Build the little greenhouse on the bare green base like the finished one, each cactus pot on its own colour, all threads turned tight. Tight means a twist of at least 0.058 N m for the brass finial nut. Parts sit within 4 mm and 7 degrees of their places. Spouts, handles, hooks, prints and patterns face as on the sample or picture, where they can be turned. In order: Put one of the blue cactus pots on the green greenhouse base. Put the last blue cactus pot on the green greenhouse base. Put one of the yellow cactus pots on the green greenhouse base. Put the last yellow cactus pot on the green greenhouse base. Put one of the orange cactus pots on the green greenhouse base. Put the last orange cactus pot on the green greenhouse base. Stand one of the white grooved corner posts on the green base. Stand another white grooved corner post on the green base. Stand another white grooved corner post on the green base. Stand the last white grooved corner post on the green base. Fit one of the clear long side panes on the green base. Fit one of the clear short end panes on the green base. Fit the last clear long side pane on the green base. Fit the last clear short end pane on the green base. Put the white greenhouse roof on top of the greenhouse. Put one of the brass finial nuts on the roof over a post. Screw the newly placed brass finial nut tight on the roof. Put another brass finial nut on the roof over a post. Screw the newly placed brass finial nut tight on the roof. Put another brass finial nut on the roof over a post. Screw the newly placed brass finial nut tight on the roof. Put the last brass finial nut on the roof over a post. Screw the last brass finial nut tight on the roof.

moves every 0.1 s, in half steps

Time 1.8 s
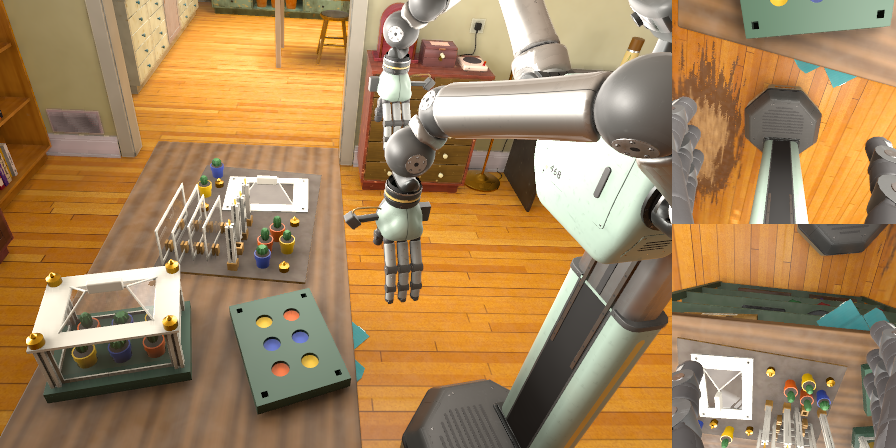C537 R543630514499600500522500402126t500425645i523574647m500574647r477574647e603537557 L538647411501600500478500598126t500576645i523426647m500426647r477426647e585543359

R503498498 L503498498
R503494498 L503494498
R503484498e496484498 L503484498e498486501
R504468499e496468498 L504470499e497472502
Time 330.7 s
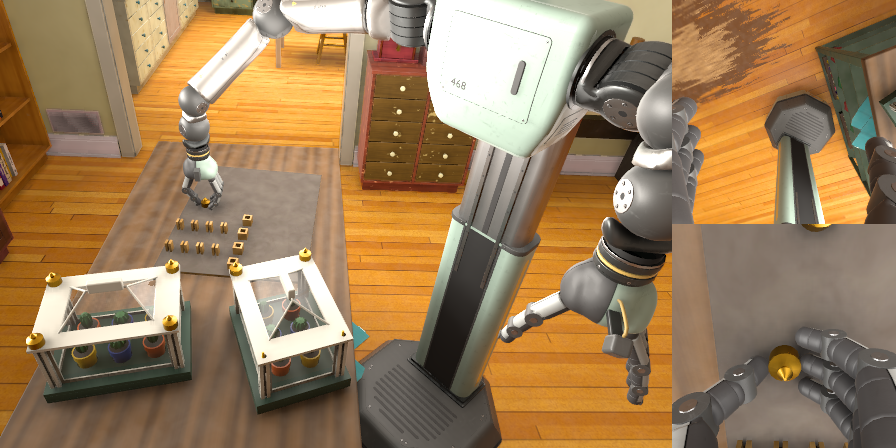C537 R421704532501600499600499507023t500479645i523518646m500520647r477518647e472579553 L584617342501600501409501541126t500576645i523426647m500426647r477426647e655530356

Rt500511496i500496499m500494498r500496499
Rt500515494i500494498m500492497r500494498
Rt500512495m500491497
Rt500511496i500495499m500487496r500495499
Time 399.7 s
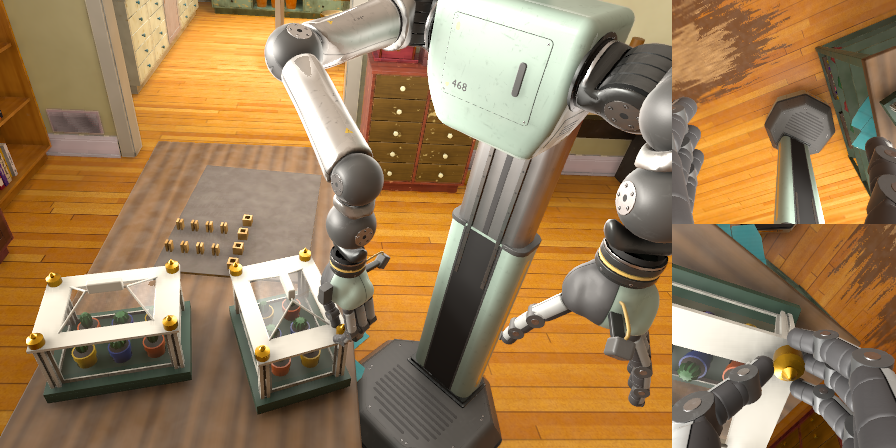C537 R518668392501600498561497421021t500484644i523512645m500522648r477511645e491568456 L584617341501600501409501541126t500576645i523426647m500426647r477426647e655530356

R501498504500610500500t500504498e503498498
R501498504500610500500t500504499i500501501m500490497e503500498
R501498504500610500500t500505498i500501500e503504498
R502498503498608501500t500505499i500499500m500492498
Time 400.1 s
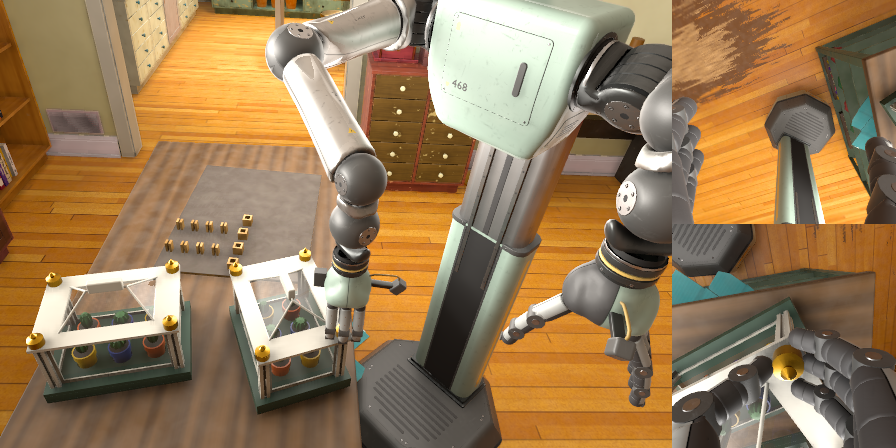C537 R519668392500600497485498401021t500483644i523513645m500521648r477512645e491568456 L585617341501600501409501541126t500576645i523426647m500426647r477426647e655530356

R502498503498610501500t500502499i500499499m500497499
R501498502500604500500t500500499i500500499m500501500e504526502
R500498503500564500500t500499500i500501500r500501500
Ri500502501m500501500r500502500
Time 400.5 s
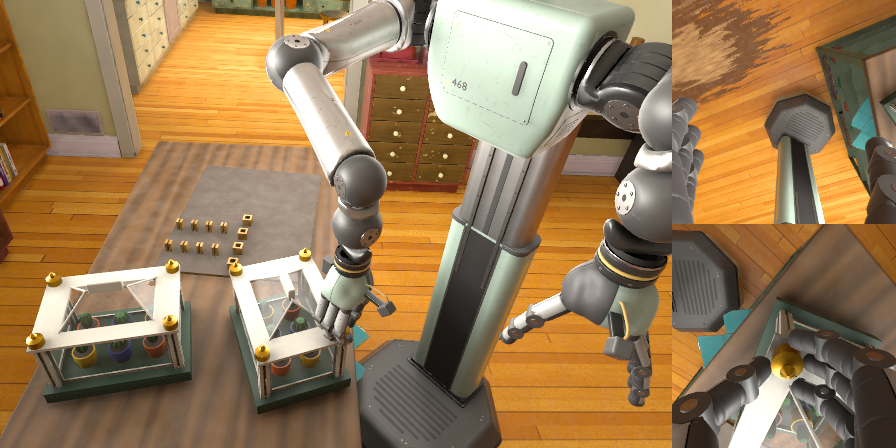C537 R519668392499600498432498427024t500481645i523513645m500523648r477512645e491573457 L584617341501600501409501541126t500576645i523426647m500426647r477426647e655530356

Rt500499500i500502501m500501500
Rt500497500i500504500m500503500r500504500
Rt500493500i500509501m500506500r500509501
Rt500492500i500510501m500505499r500511501
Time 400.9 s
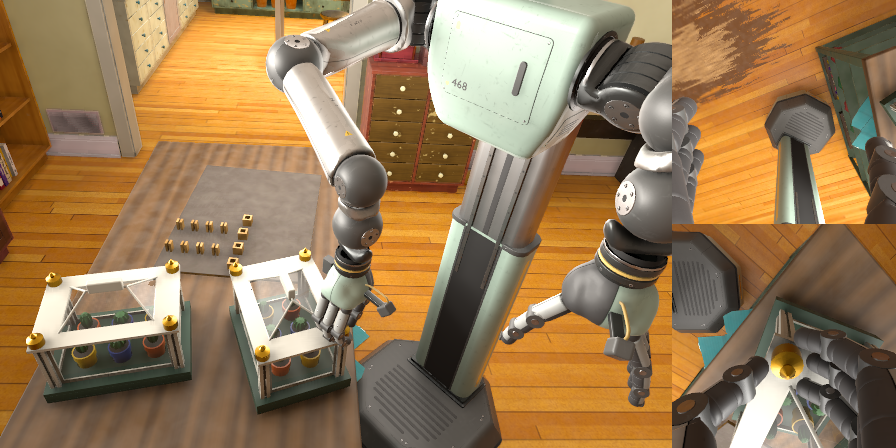C537 R519668392499600498432498427032t500477645i523519646m500527648r477518645e491573457 L584617341501600501409501541126t500576645i523426647m500426647r477426647e655530356

Ri500508501m500502499
Ri500505501m500499499r500505501
R502498503500498500500
R501496502500464500500i500502500m500498500
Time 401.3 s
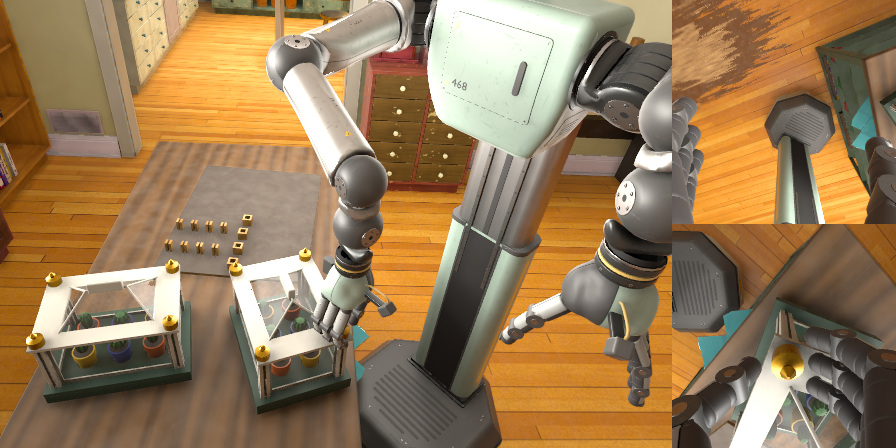C537 R519668392499600498434498424037t500473645i523525647m500527647r477525647e491573456 L584617341501600501409501541126t500576645i523426647m500426647r477426647e655530356

R500496503500420500500r500501500e505462491
R498494501500396500500e509448488
R498494504500392500500
R500494503500392500500
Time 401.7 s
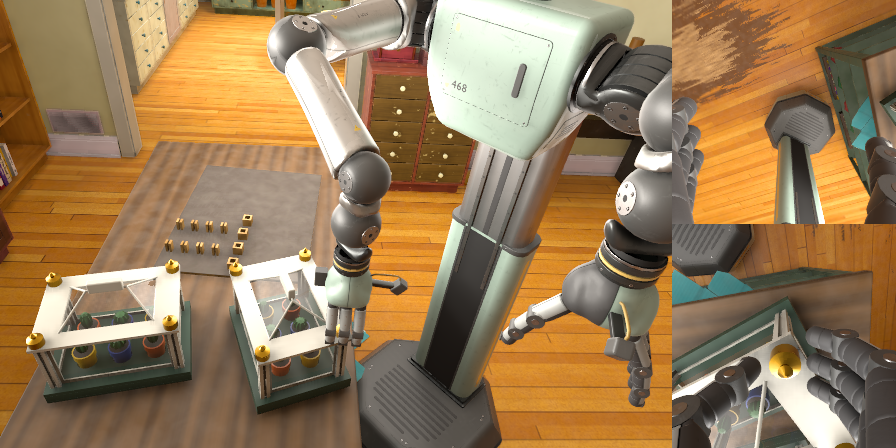C537 R519667391500600497494497400036t500472645i523526647m500526647r477526647e492565455 L585617341501600501409501541126t500576645i523426647m500426647r477426647e655530356

R497494502500390500500
R498494501500390500500
R498498501500390500500
R500498503500390500500e519466488
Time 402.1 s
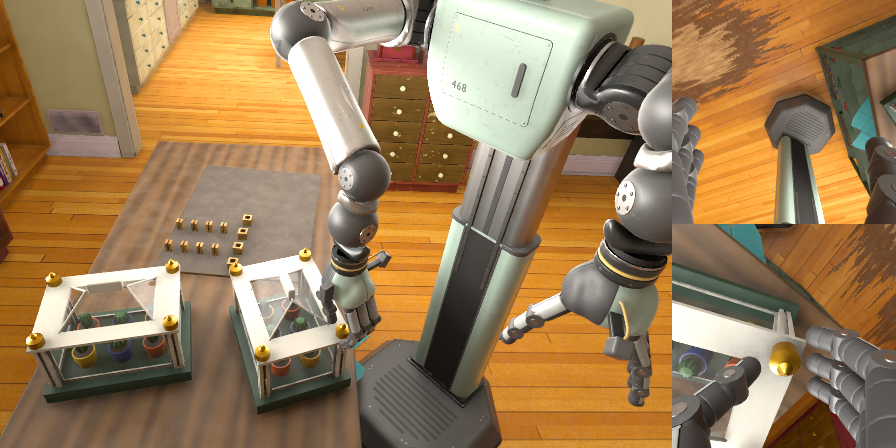C537 R518667391501600498576498436036t500472645i523526647m500526647r477526647e494559454 L584617341501600501409501541126t500576645i523426647m500426647r477426647e655530356

R500498503500392500500
R500498503500392500500
R501498502500392500500
R500498503500392500500e514494489
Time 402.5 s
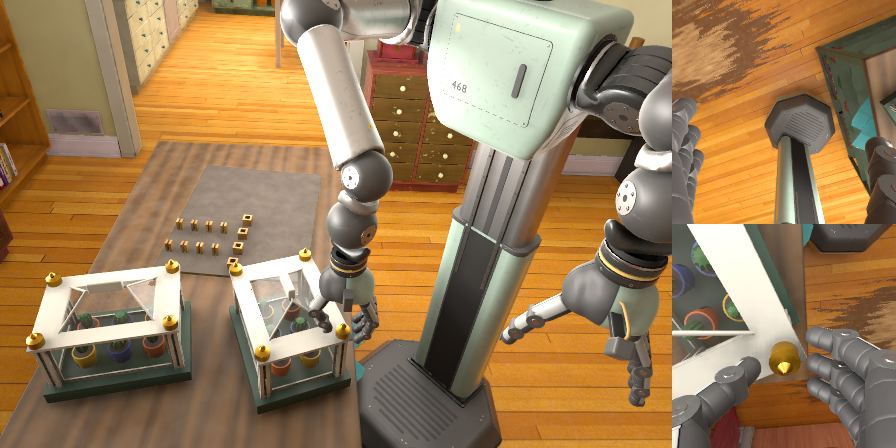C537 R518667391502600499599498512036t500472645i523526647m500526647r477526647e498552452 L585617341501600501409501541126t500576645i523426647m500426647r477426647e655530356

R500498503500392500500e507508492
R501500502500392500500e507510492
R501500502500390500500e509502493
R502498503500392500500e508504494
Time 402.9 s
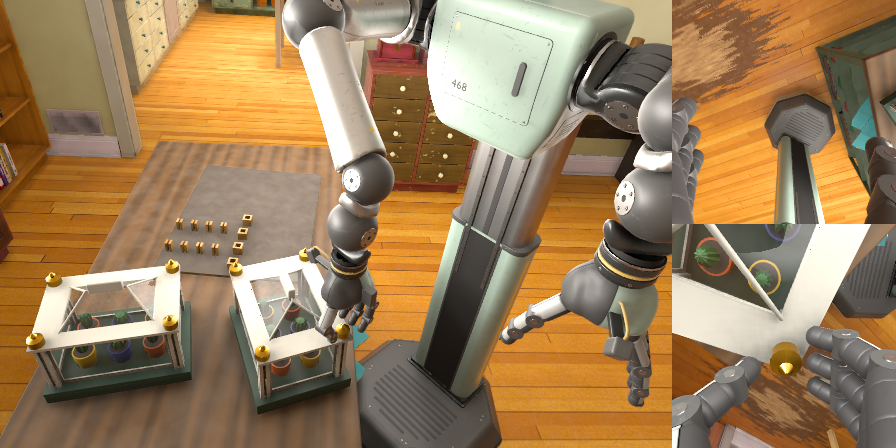C537 R518667391502600500567498574036t500472645i523526647m500526647r477526647e499552451 L584617341501600501409501541126t500576645i523426647m500426647r477426647e654530356

R502498503498390501500e505506496
R502498503498390501500e500510497
R501498504500392500500e503508495
R501500504500390500500e508500494
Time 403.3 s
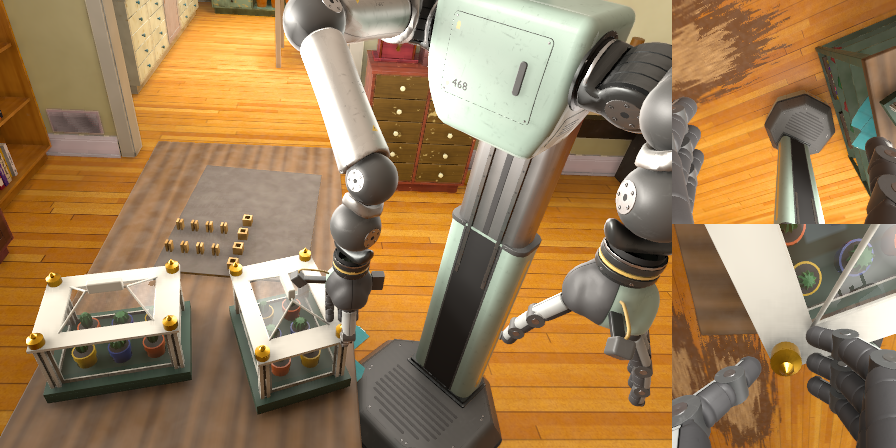C537 R519667391500600501482499598036t500472645i523526647m500526647r477526647e499553450 L585617341501600501409501541126t500576645i523426647m500426647r477426647e655530356

R504502505500392500500e506504495
R502500503500390500500e503504498
R501500504500390500500e502502499
R501500507498390501500e503500498
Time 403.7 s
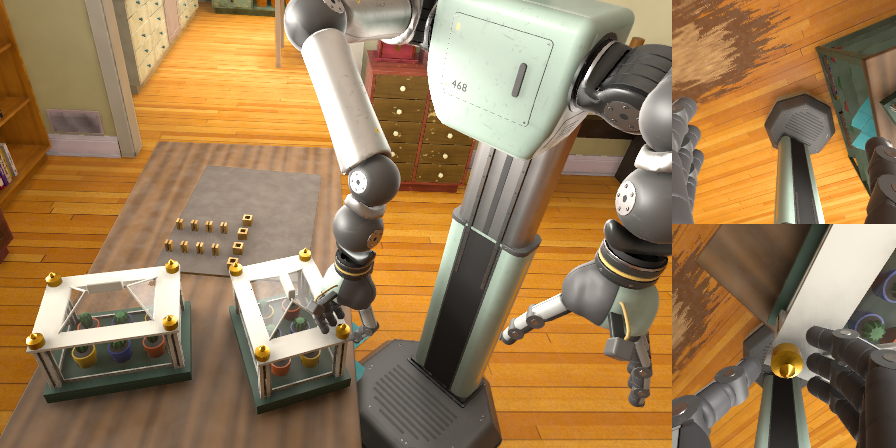C537 R519668391499600500416499554036t500472645i523526647m500526647r477526647e500553450 L585617341501600501409501541126t500576645i523426647m500426647r477426647e655530356

R499500506498392501500t500501500i500499500m500498500r500499500e502500499
R501502504500392500500t500504500i500496500m500495500r500496500e505500496
R501502504500392500500t500508500i500492500m500495500r500492500
R500500503500430500500i500495500m500495500r500495500
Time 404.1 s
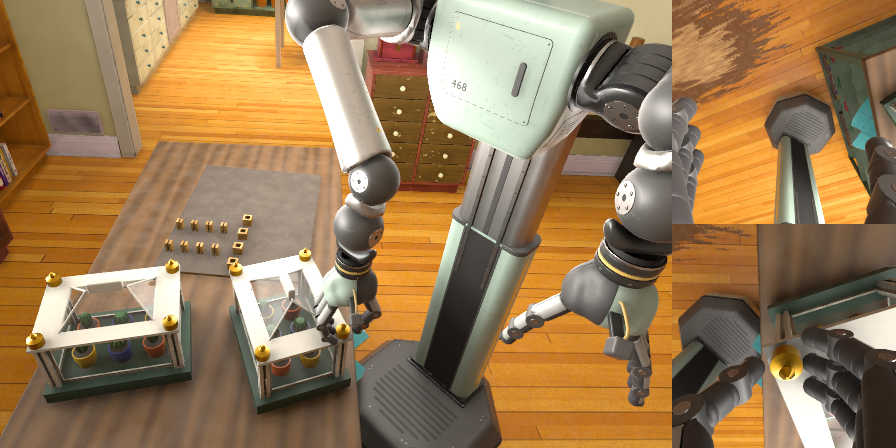C537 R519668391499600499402498480027t500477645i523521647m500522647r477521647e500551450 L584617341501600501409501541126t500576645i523426647m500426647r477426647e655530356

R501498502500480500500i500495500m500494500r500495500
R502496503500534500500t500505500i500495500m500499500r500496500
R502498503500576500500t500502500i500499500m500498499r500499500
R501498502500598500500t500507498i500497499m500494498r500497499
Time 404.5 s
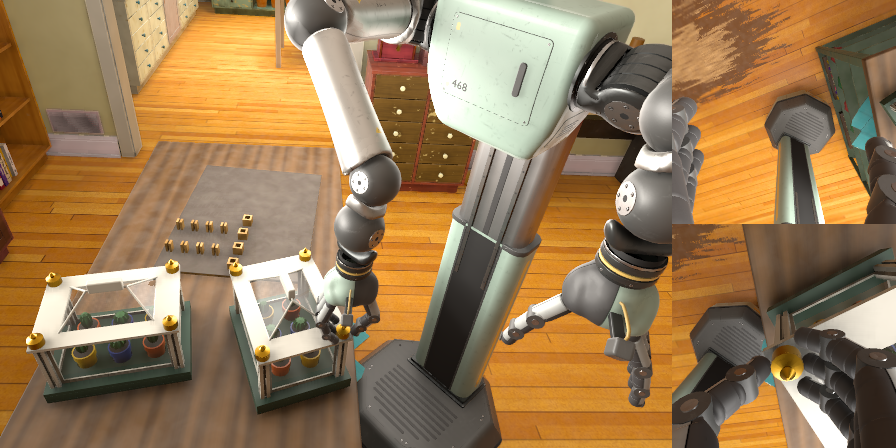C537 R519668391499600499401499513023t500481645i523517647m500522647r477517647e500552450 L585617341501600501409501541126t500576645i523426647m500426647r477426647e655530356

R500498500500608500500t500511495i500496498m500490497r500495498
R500498500500610500500t500512495i500495498m500490497
R500498503500610500500t500512495i500494498m500487496r500494498
R498498504500608500500
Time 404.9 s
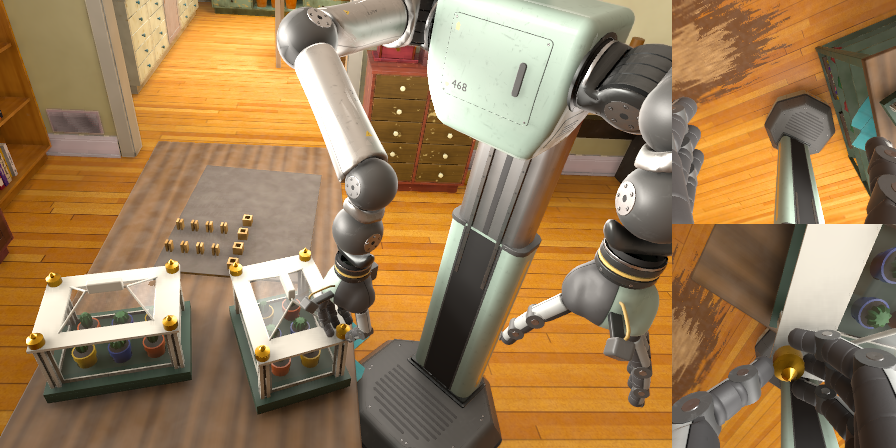C537 R519668390500600501442499581020t500484644i523512644m500522647r477512644e497560451 L584617341501600501409501541126t500576645i523426647m500426647r477426647e655530356

R498496504500608500500t500511496
R498496504498610501500m500486496
R498496504498610501500e494524502
R498496504500610500500e500508500
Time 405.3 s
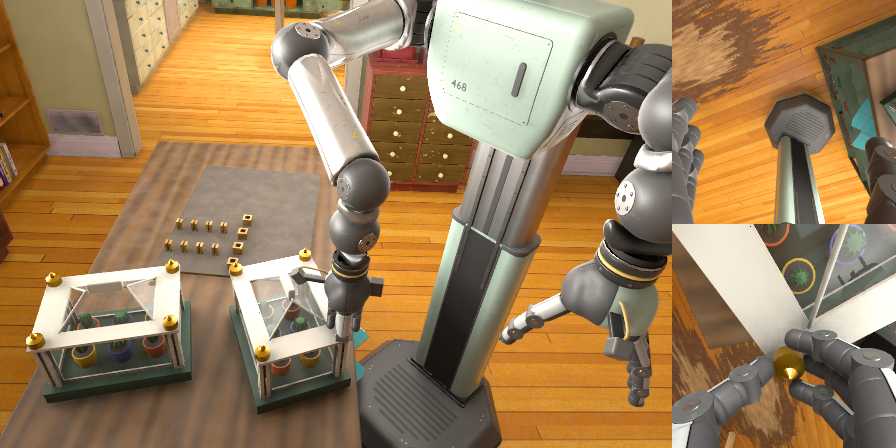C537 R518668390501600501520499598020t500484644i523510644m500522647r477510644e494567453 L584617341501600501409501541126t500576645i523426647m500426647r477426647e655530356

R498498504500610500500e501502502
R499498506500608500500e498506504
R499496506500610500500e498502504
R499496506500610500500e497508502
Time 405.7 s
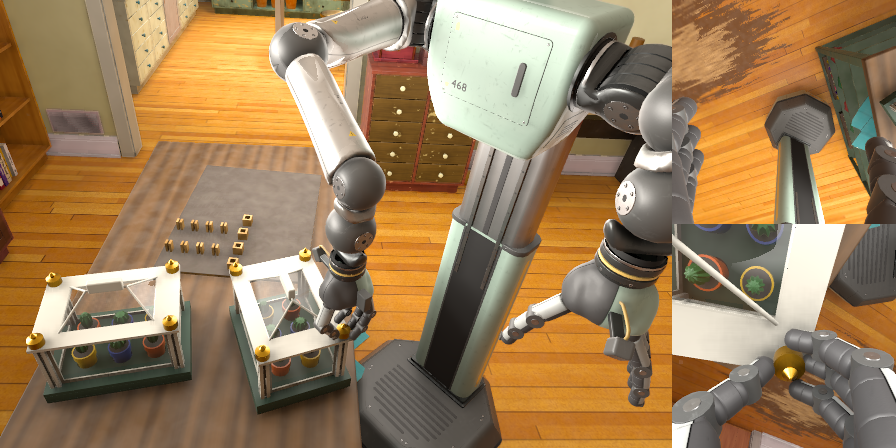C537 R518668391502600500585498552020t500484644i523510644m500522648r477510644e493567454 L584617341501600501409501541126t500576645i523426647m500426647r477426647e655530356

R499496506500610500500e497504502
R499498506500610500500e497506505
R501496504500608500500t500509497e495502504 Le493496498
R502496506500610500500e498502504
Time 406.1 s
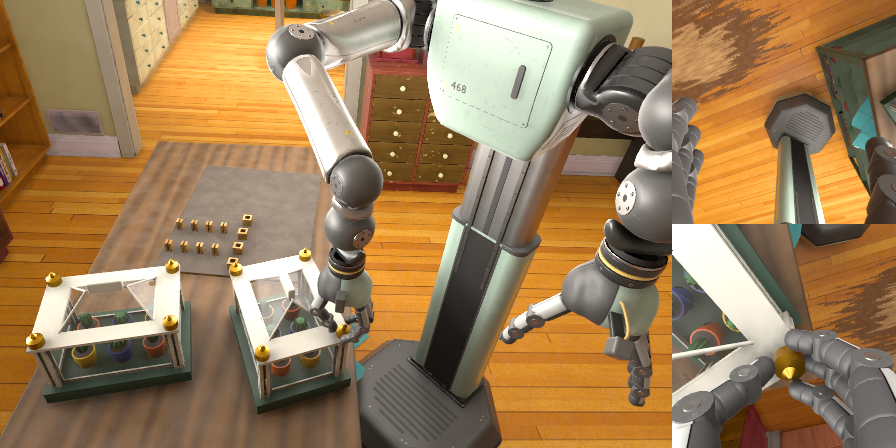C537 R518668391502600499599498483021t500484644i523510644m500522648r477510644e491568456 L585617341501600501409501541126t500576645i523426647m500426647r477426647e655531356

R501498504498610501500i500500501r500500501e500498500
R501498504498608501500t500509497e500498503
R501496504500608500500t500507498i500501501m500488497e500506503
R502498506500610500500t500506498m500489497r500501500e502504499
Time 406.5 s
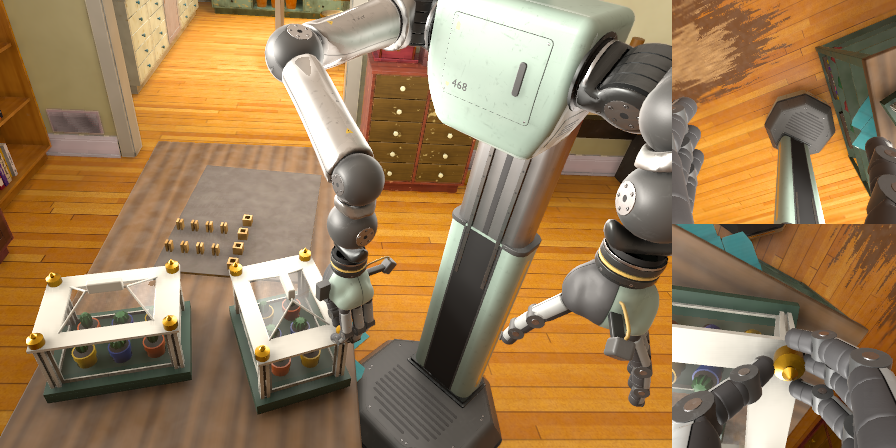C537 R518668392501600498546497411021t500484644i523510645m500522648r477510645e491569456 L585617341501600501409501541126t500576645i523426647m500426647r477426647e655530356

R501498504500612500500t500504498i500502500m500490497r500502500e503500498
R501498504500610500500t500503499i500503501r500503501e505496496
R501498504500610500500t500502500m500492498
R501498502498610501500t500501499i500500501m500497499r500500501
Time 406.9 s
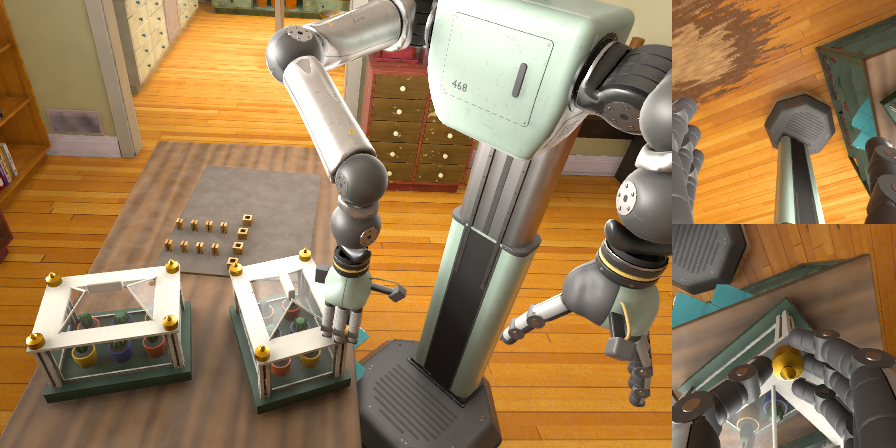C537 R519668392500600498476498403022t500482645i523513645m500521648r477512645e491569456 L585617341501600501409501541126t500576645i523426647m500426647r477426647e655530356

R501498502500606500500t500501499i500498499m500501500r500498499e504526499
R501498504500572500500t500501499i500499499r500499499
R501498504500530500500m500502500r500500499
Rt500500499i500502500m500502500r500502500
